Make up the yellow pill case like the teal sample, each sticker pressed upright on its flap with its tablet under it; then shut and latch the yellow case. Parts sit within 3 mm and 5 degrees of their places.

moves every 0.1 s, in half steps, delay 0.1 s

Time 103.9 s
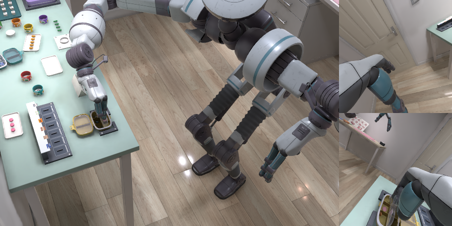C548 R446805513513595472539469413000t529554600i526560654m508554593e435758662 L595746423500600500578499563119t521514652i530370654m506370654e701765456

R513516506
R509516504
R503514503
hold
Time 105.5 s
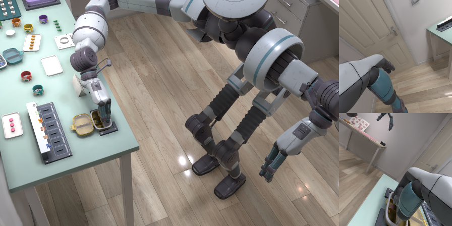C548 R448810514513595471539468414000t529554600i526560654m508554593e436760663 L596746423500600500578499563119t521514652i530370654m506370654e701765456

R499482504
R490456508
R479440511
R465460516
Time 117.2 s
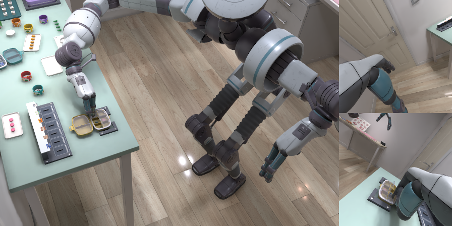C548 R433809522514595472541469414000t529554600i526560654m508554593e438759668 L595746423501600501578499563119t521514652i530370654m506370654e701765456

R553480504
R545488472500498500500e490494483
R517496461
R488498474
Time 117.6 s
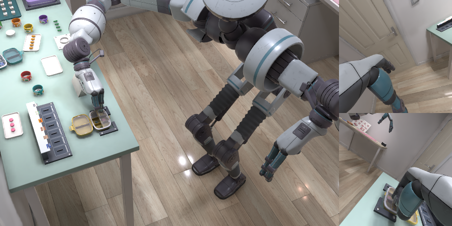C548 R442805521513595472541469414000t529554600i526560654m508554593e437758667 L596746424500600500578499563119t521514652i530370654m506370654e701765456

R474498487
R477498492
R480502491
R484506490
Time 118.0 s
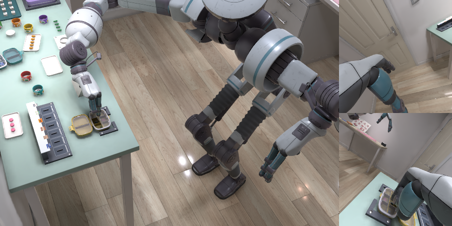C548 R438805518514595472541469414000t529554600i526560654m508554593e436759664 L595746423500600500578499563119t521514652i530370654m506370654e701765456

R486512490
R490516491
R493516494
R496514499
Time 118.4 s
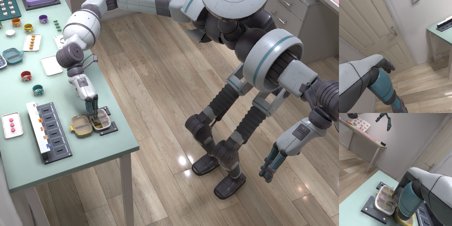C548 R435808516514595472542469414000t529554600i526560654m508554593e435760661 L595746423500600500578499563119t521514652i530370654m506370654e701765456

R498508499
hold
R500500500
hold
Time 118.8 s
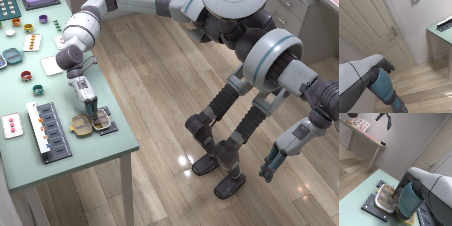C548 R435809516514595472541469414000t529554600i526560654m508554593e435761661 L595746423500600500578499563119t521514652i530370654m506370654e701765456

hold
R499496498
R499492496
R499496496
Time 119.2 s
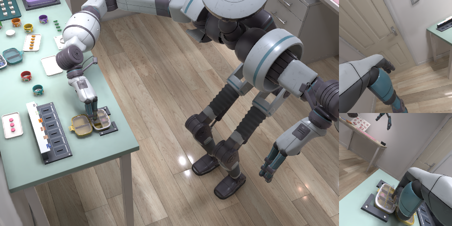C548 R435809515514595472541469414000t529554600i526560654m508554593e435760661 L595746423500600500578499563119t521514652i530370654m506370654e701765456

R501504498
R501506498
hold
hold
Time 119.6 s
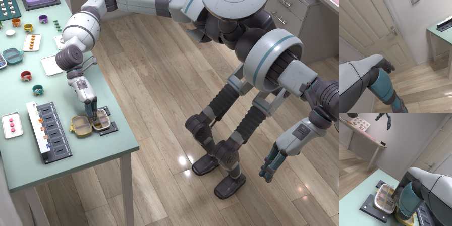C548 R435809515514595472541469414000t529554600i526560654m508554593e435761661 L595746423500600500578499563119t521514652i530370654m506370654e701765456

R500500500
hold
R500508500
R500516500
R500520500e500500500
R500524500
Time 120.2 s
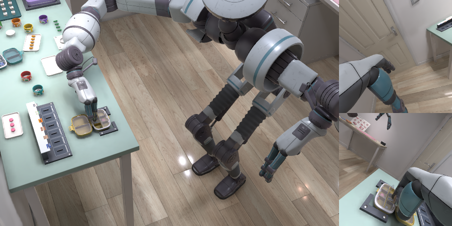C548 R435810515514595472541469414000t529554600i526560654m508554593e435761661 L596746423500600500578499563119t521514652i530370654m506370654e701765456

hold
hold
hold
R501504502
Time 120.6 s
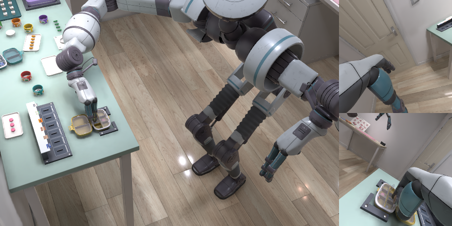C548 R435810515514595471541468415000t529554600i526560654m508554593e435761661 L596746423500600500578499563119t521514652i530370654m506370654e701765456

R505488505502502501500
R526478513
R545474518
R554482500
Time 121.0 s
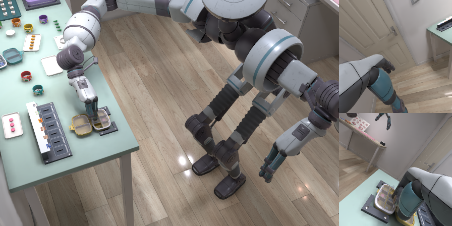C548 R438808517513595472541469414000t529554600i526560654m508554593e436759664 L595746423501600501578499563119t521514652i530370654m506370654e701765456

R545490472e491492481
R517496465
R488496476
R474498489
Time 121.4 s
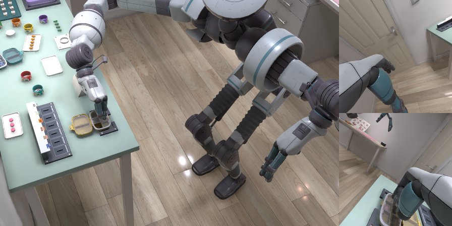C548 R444805512513595472541469414000t529554600i526560654m508554593e435758660 L595746423501600500578499563119t521514652i530370654m506370654e701765456

R475498491
R480502491
R484506490
R486512492
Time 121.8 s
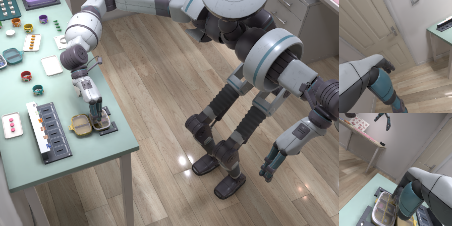C548 R440805511513595472541469414000t529554600i526560654m508554593e434759658 L595746423500600500578499563119t521514652i530370654m506370654e701765456

R487514494
R492516498
R496514499
hold
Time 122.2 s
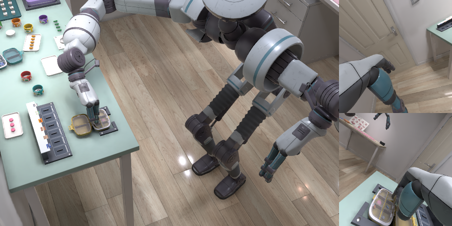C548 R438808510513595472541469414000t529554600i526560654m508554593e434761657 L595746423500600500578499563119t521514652i530370654m506370654e701765456

hold
hold
R498496501
R497492505
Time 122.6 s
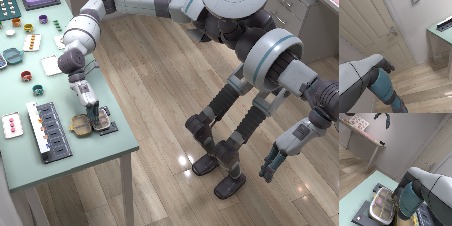C548 R438809510513595472541469414000t529554600i526560654m508554593e434761657 L595746423500600500578499563119t521514652i530370654m506370654e701765456

R494496507
R496504507
R497508505
hold
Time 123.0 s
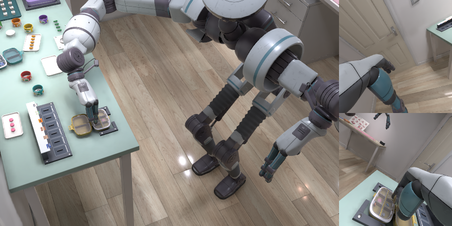C548 R437809511513595472541469414000t529554600i526560654m508554593e434761658 L595746423500600500578499563119t521514652i530370654m506370654e701765456

hold
hold
R500506500
R500514500
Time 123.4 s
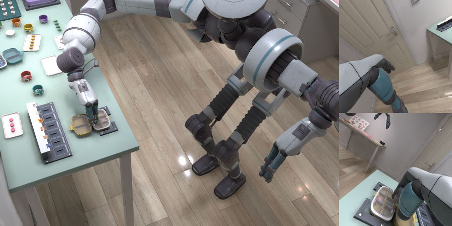C548 R436809511513595472541469414000t529554600i526560654m508554593e434761658 L595746423500600500578499563119t521514652i530370654m506370654e701765456

R500520500
R500524500e499502498
R500522500
hold
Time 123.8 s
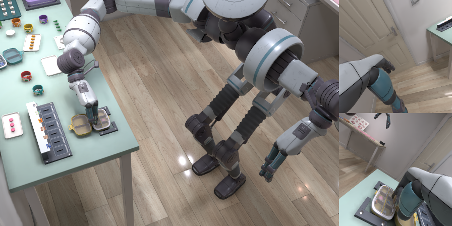C548 R436810511513595471540468414000t529554600i526560654m508554593e434762658 L596746424500600500578499563119t521514652i530370654m506370654e701765456

hold
hold
R502504499
R501488498504500501500
R497474495507502506500
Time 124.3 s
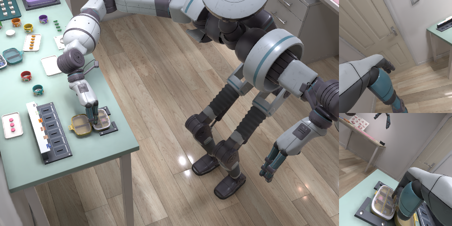C548 R436810511513595472541469414000t529554600i526560654m508554593e434761658 L595746423500600500578499563119t521514652i530370654m506370654e701765456

R493462494509504513500
R490460491515506521500
R487462488521508524500e485450471
R485468486519508524500
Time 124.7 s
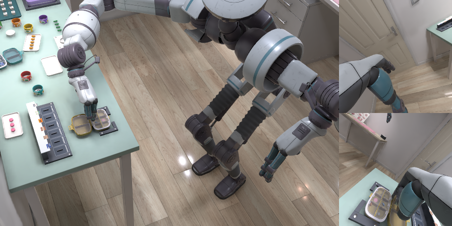C548 R434802510501598481540482410000t529554600i526560654m508554593e432754654 L595746423501600500578499563119t521514652i530370654m506370654e701765456

R487474488515508521500
R491486494509506513500
R495492497504502507500
hold
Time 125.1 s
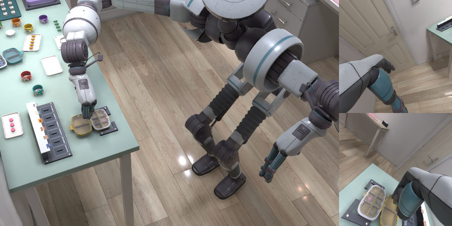C548 R431799508490599488538493408000t529554600i526560654m508554593e430749650 L595746423501600500578499563119t521514652i530370654m506370654e701765456

R500498500502500501500
hold
hold
Ri500501500
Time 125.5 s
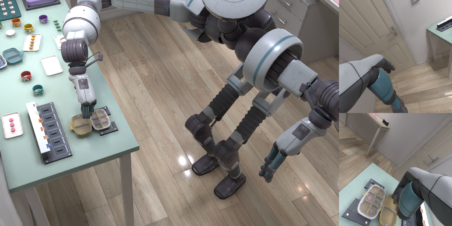C548 R431798508490599489538494408000t529554600i526560654m508554593e430749649 L595746423500600500578499563119t521514652i530370654m506370654e701765456

Rt500501509i499510503
Rt498492533i497532505
Rt494464552i496555503
Rt493440544i497556498
Rt495440521
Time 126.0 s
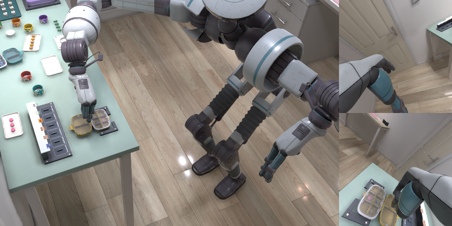C548 R431798508490599489538494408018t525538643i523597659m508554593e430749649 L595746423500600500578499563119t521514652i530370654m506370654e701765456

Rt498464502i500522495
Rt499484496
hold
hold
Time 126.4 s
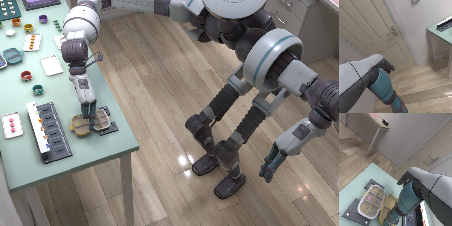C548 R431798508490599489538494408082t522488652i522628653m508554593e430749649 L595746423500600500578499563119t521514652i530370654m506370654e701765456

hold
hold
R490502499t500508502i499499501
R480502497t500511502i499495501
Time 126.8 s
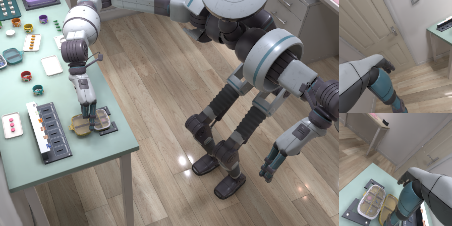C548 R431798508490599489538494408084t521487652i522628653m508554593e430749649 L595746423500600500578499563119t521514652i530370654m506370654e701765456

R472504495t500514501i499492501
R472504495t500513500i500491501
R472504495t500511500i500490501
R474502495t500511500i500490500
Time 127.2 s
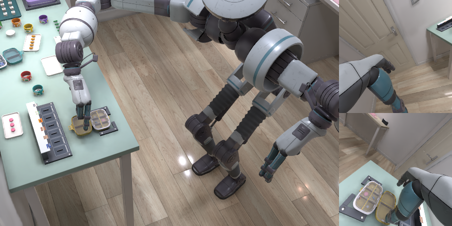C548 R425799507490599489538494408061t521504653i521618655m508554593e430750648 L595746423500600500578499563119t521514652i530370654m506370654e701765456

R474502495t500509498i500489500
R472502495t501511491i500489499e498496493
R472502495t502512483i500489493
R472502495499500502500t502510482i501489487
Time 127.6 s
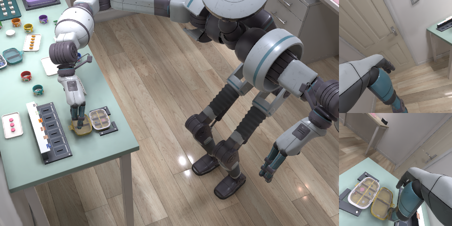C548 R420800506490599489538494408039t523519645i521603653m508554593e429750646 L595746423500600500578499563119t521514652i530370654m506370654e701765456

R474504495t502507488i503490483
R472502495t501506495i503492487
R474502495t500508499i502491493
R472502495t500510500i502491498
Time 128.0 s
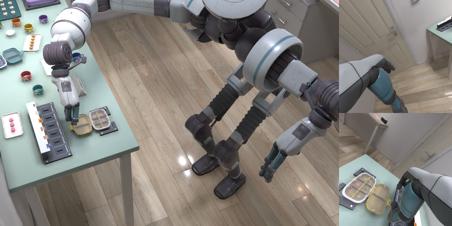C548 R414800505490599489538494408024t524528633i525590636m508554593e429751644 L595746423500600500578499563119t521514652i530370654m506370654e701765456

R474502495t500506500i501495500
R472502495t500504500i501495500
R474502495t500499500i500496500
R472502495t500499500
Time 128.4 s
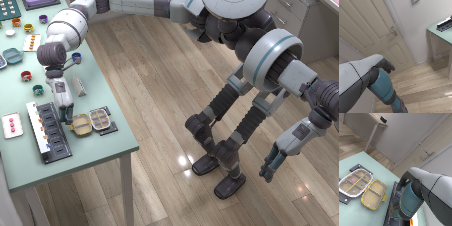C548 R409801504490599489538494408014t524534634i526583635m508554593e428751642 L595746423500600500578499563119t521514652i530370654m506370654e701765456

R470502494t500501500e497498487
R465504491t500500499i500498499e496496482
R450504485t501504498i501495498m500500497e494502469
R437504479t500501500i500499500m500501500e493504463
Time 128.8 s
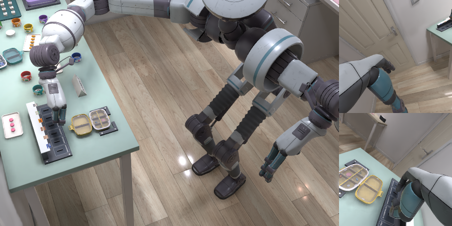C548 R401801502490599489538494408012t524535633i526580634m508554592e427752638 L595746423500600500578499563119t521514652i530370654m506370654e701765456

R441502480t500502500i500498500m500500499
R460500487t500500501i500503501m500500502
R481500495
hold
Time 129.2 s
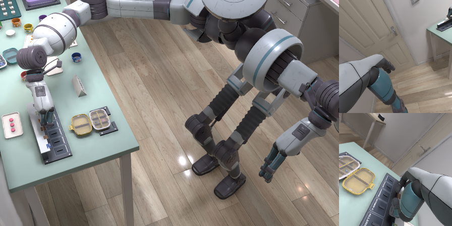C548 R392802500490599489538494408011t524536633i526580635m508554593e426752632 L595746423501600500578499563119t521514652i530370654m506370654e701765456

R500500500
hold
hold
R503506488
R504512476t500504499i500497499m500500499
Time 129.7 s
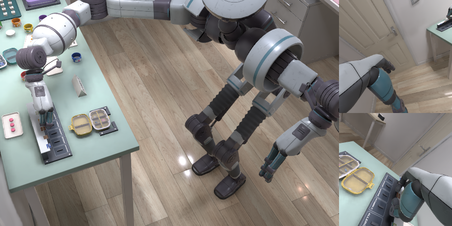C548 R393802499489599489538494408011t524536633i526581635m508554593e426752632 L595746423500600500578499563119t521514652i530370654m506370654e701765456

R501518473t500502500i500499500m500501500
R494518478t500502499i500498499m500501500
R491514487t500505498i500495498m500500497
R491508494t500509496i501491496m500499496
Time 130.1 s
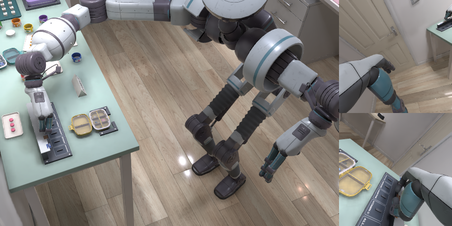C548 R392805494490599489538494408007t525539632i526578634m508555592e426754627 L595746423501600500578499563119t521514652i530370654m506370654e701765456

R495504497t501509497m500500496
R499500498t500496502i500502502m500500503
Rt499494503i498506504m500500503
Rt499493503i499506504m500500503
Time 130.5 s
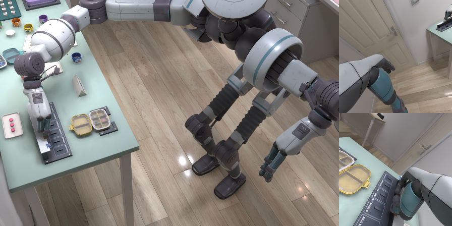C548 R391806494489599489538494408004t525541632i527575634m508554592e426754626 L595746423500600500578499563119t521514652i530370654m506370654e701765456

Rt499497501i499504502m500500501
Rm500500501
Ri500501500
R500502500
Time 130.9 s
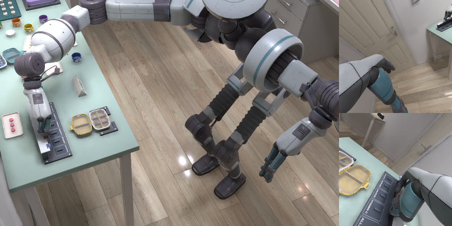C548 R391806494489599489538494408008t524538633i526579636m508554593e426754626 L595746423500600500578499563119t521514652i530370654m506370654e701765456

hold
hold
R498502501t501500500
Rt500503500i500496500
Rt500505500i500495500
